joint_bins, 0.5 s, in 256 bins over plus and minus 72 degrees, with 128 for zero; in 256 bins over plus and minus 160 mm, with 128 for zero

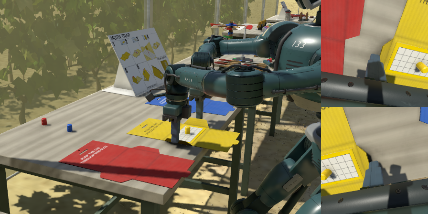R joints 77 53 -85 125 -99 91 -79, 355 -187 30, -2 -1 -100, -49 -87 2, 0. L joints 87 16 -95 86 87 -84 41, 473 23 29, 0 -1 -100, -48 -88 1, 0. Torso joints 311. Base. Camera 642 1180 503, -10 -95 -30, -100 10 2

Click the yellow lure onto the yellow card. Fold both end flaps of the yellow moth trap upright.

129 121 129 123 129 129 130 0 128 124 129 128 128 127 132 0 128 128 128 128
